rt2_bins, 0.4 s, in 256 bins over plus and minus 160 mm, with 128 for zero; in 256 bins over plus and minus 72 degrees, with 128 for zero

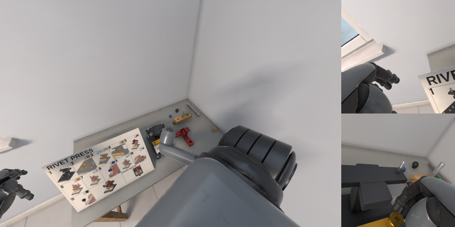R 446 -334 847, 17 9 -98, 50 -86 1, 24, tips 17 27 123, 26 69 124, 6 67 124, -13 41 61. L 556 268 1057, 1 -2 -100, -98 -18 0, 96, tips 17 13 122, 29 -106 123, 6 -107 125, -18 -107 121. Base. Head -44 47. Camera 107 -55 1547, 49 -48 -73, -70 -71 0

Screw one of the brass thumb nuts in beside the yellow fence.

0 128 128 128 128 128 158 255 131 149 121 127 117 126 128 118 125 128 128 130 128 128 128 128 128 128 0 128 128 128 128 128 128 128 128 128 128 128 128 128 128 128 128 128
